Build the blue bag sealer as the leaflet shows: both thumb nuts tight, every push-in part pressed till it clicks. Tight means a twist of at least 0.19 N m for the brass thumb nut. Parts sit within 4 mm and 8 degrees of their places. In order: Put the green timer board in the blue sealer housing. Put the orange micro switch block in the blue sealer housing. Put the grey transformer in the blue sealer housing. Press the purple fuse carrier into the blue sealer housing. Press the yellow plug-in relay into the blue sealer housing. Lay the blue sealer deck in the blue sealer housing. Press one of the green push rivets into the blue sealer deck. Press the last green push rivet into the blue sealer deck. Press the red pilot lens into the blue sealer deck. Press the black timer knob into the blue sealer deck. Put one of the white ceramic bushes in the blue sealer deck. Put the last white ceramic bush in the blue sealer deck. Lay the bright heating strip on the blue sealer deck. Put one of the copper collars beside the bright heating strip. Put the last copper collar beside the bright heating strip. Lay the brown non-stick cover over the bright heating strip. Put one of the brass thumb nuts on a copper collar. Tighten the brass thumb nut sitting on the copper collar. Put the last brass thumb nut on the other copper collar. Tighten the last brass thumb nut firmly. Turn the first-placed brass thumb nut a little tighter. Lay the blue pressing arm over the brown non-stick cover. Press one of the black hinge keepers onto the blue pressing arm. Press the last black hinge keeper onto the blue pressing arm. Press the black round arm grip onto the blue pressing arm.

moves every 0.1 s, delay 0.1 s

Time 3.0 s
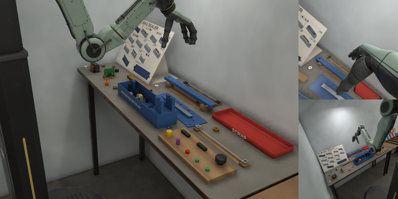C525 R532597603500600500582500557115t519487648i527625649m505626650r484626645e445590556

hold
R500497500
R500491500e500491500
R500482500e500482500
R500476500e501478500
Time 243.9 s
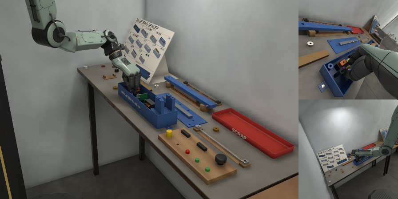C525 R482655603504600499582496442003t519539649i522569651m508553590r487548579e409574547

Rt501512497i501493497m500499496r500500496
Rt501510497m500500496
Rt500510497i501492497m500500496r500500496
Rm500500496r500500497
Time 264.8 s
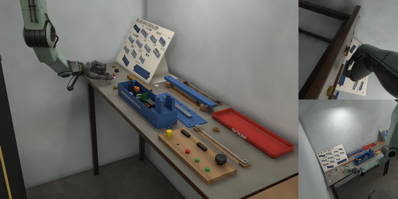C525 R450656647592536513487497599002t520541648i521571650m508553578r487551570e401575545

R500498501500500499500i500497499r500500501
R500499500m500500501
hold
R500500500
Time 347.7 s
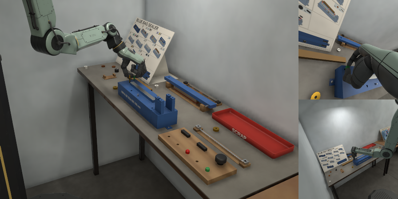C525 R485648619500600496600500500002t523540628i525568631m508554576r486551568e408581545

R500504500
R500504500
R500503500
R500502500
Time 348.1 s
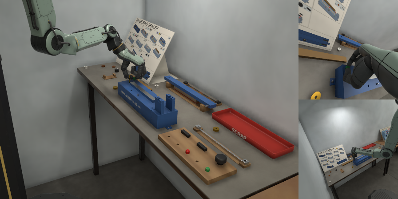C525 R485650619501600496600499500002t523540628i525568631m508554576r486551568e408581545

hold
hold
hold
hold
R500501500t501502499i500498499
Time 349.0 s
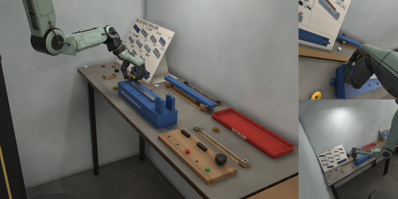C525 R484651619501600496600499500004t523538629i525568631m508554576r486551568e408581545

hold
Rt500495500i500505500
R500499500t500495500
R500495500t500496500m500500501r500499501
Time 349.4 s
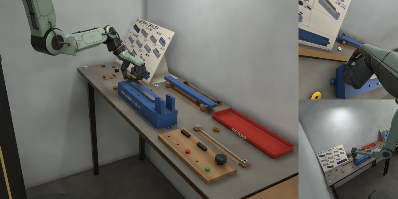C525 R485651619501600496600499500008t523536628i525572631m508554576r486551568e408581545

R500492500t500502501i500497500m500499514r500497512
R499493500503500501500t500504501i500495500
R498495500505500502500t500505500i500495499
R498497499t500505500i500494500
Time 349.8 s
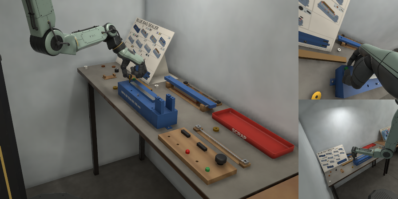C525 R484648619500600499600500500006t523536629i525570631m508552588r487548578e408581544

Ri500495500
Rt499503500i500495500
R500501501t500504500
R500503501t500505500i500498500
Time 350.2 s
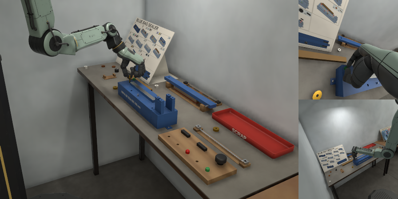C525 R484647619499600500600501500000t522540629i525564631m508553589r487548579e407581543

R500504500t500505500
R500505499t500505500i500499500
R500505499t500505499
R500506499
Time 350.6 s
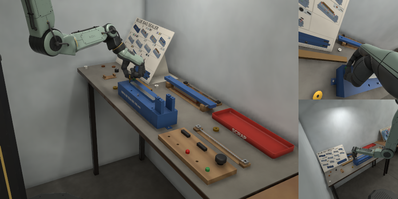C525 R484648619499600501600501500000t522546629i525563630m508553589r487548579e407581543

R500508499t500500499
R499509499t501507496i501493496m500500498r500500499
R499511499t502514492i503486492m500500496r500500496
R499511499t503520489i504482488
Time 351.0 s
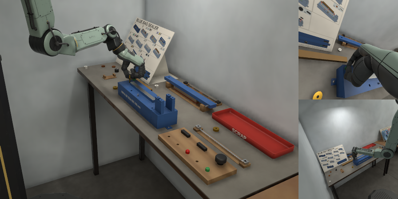C525 R484649619499600501600501500000t522547627i526562628m508553588r487548579e407581543

R498512499499500501500i504483490m500500496r500500496
Rm500500496r500500497
Rm500500496r500500497
Rm500500496r500501497
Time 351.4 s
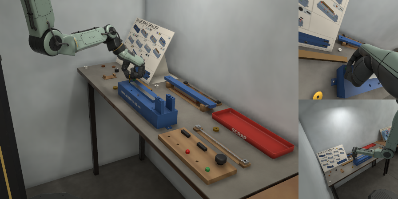C525 R484649619499600501600501500000t522548627i526561628m508553583r487548574e407581543

Rm500500496r500501497
R498509499
R498496499m500500497r500501497
R499480499t504518490
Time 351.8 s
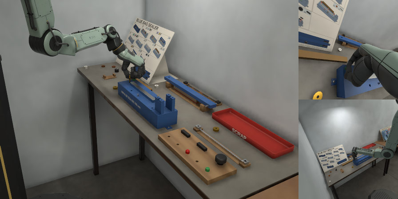C525 R484649619499600501600501500000t522548627i526561629m508553579r487549571e407581543

R502468497t503511493i502491493m500500501r500500501
R503468489500501500500t501497499i499506499m500497505r500499506
R509479474500503500500t501487501i498516501m500499509r500500508
R516490460500504500500t500486502i497517502r500499507
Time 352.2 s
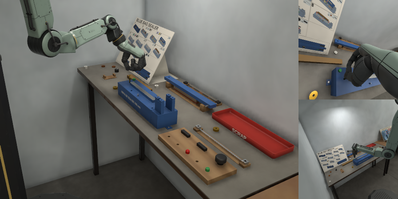C525 R485637616499600501600501499000t522548627i526564628m508551581r487549573e406582541

R519497452499504499500i498512502m500500503r500499505
R519498450499504499500m499501504r500499503
R519497450499505499500
R519497450499505498500
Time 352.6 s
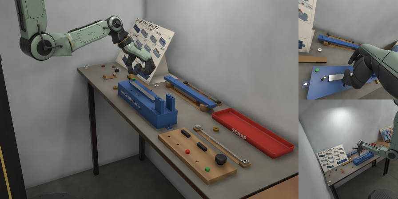C525 R493635594499600501600501492011t522535629i523578630m508552587r487548579e401582534

R519497450499505498500
R519497450499505499500
R519498451499505499500
R519498451499505498500
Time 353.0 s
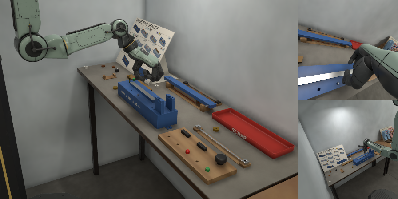C525 R502634572500600500599500485012t522534629i523579630m507552589r487548579e397582531

R519497450499505498500
R519498450499505498500
R519499451499505498500
R519499451499505499500
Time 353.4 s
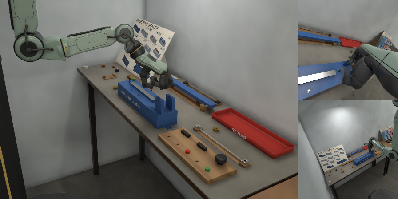C525 R510633551502600500598498478012t522534629i523579630m507552589r487548579e395582531

R520500450499505499500
R520501450499505499500
R519504451498505499500
R519507451498505498500
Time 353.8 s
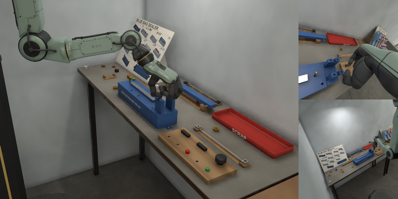C525 R519633529503600500596497471012t522534629i523579630m507552589r487548579e400582533

R519511452499505498500
R519514452499505499500
R519514452498505499500
R519514453498504499500
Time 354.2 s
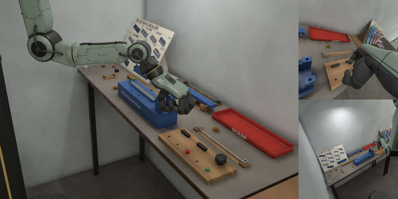C525 R527638507504600499593496464012t522534629i523579631m507552589r487548579e410582531

R518515453499504499500
R518515453499505499500
R519515452498505498500
R519515452499505498500
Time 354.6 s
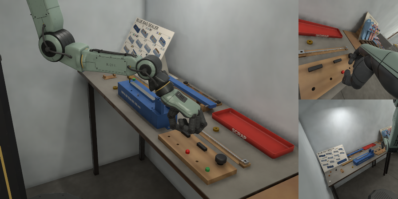C525 R536645486505600498591495458012t522534629i523579631m507552589r487548579e422580526

R518515453499505499500
R518514454498505499500
R517512458498504499500
R514510465499503499500
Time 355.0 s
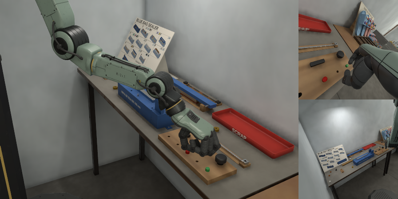C525 R544652465506600497588493452012t522534629i523579631m507552589r487548579e436574516

R510507476499502499500
R506504486499502499500
R503501495
hold
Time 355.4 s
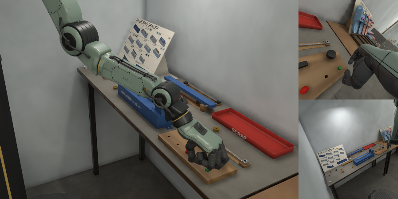C525 R548655456507600496586492449012t522534629i523579631m507552589r487548579e445568508

hold
R500500500
hold
hold
hold
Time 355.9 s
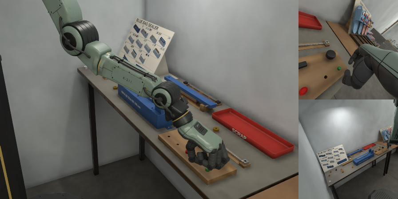C525 R548654456507600496586492449012t522534629i523579631m507552589r487548579e445568508

R503508507
R505516513500499500500
R505517512
R503514506
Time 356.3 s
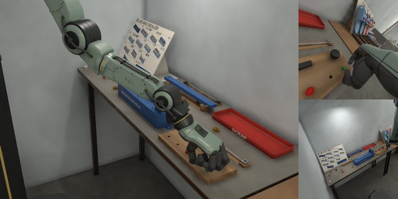C525 R549659459507600496586492450012t522534629i523579631m507552589r487548579e447567508

R501509502501500500500
R500506501
R500502500500500500500
hold
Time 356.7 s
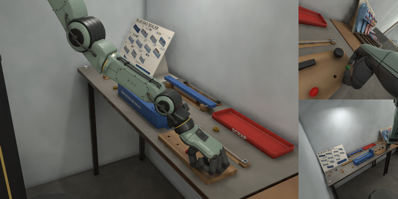C525 R550662460507600497586493450012t522535629i523579631m507552589r487548579e451565507

Rt500499500
Rt500501500i500498500
Rt500505500i500495500
Rt500504500
Ri501495500
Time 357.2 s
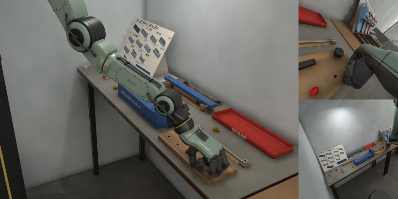C525 R550663460506600497586493450010t522536628i523577631m507552589r487548579e451565507

Ri501495500
Rt500501501i501495500
Rt500501501i500495500
Rt500502501i500495500
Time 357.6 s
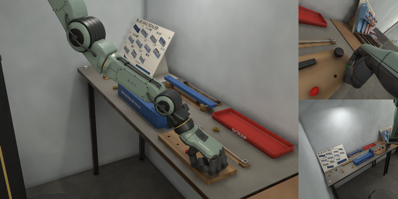C525 R550663460506600497586493450004t522539628i524571631m507552589r487548579e451565507

Rt500504500i500495500
Rt500501499i500498498
Rt501503498i501497497m501500497r500500497
Rm501500496r500500496
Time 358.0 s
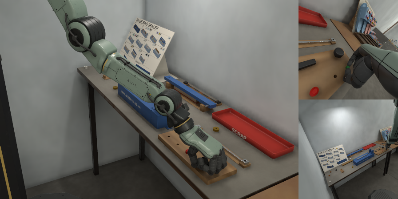C525 R550662460507600497586493450001t522540629i524568632m507552589r487548579e451565507

Rt501504499i501495498
Rm500500496r500500497
Rm500500496r500500497
Rt500502499i500497499m500500496r500500497
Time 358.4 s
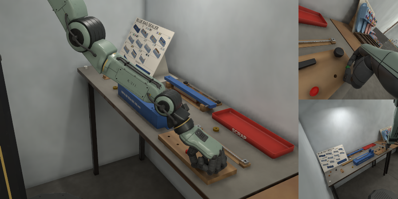C525 R549663460507600497586493450001t522540628i525568630m508552585r487548575e451565507

Rt500502500i500498500m500500496r500501497
Rm500501498
R500497500i500498499m500501500r500501500
R500494500m500500502
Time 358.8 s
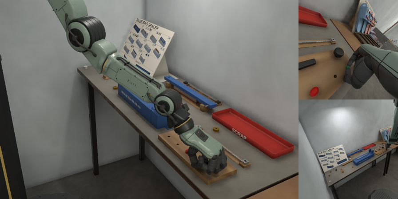C525 R550663460507600497586493450001t522540628i524568631m508553580r487549572e451565507

R500491500
R500489501
R498484503
R495478506500502500500
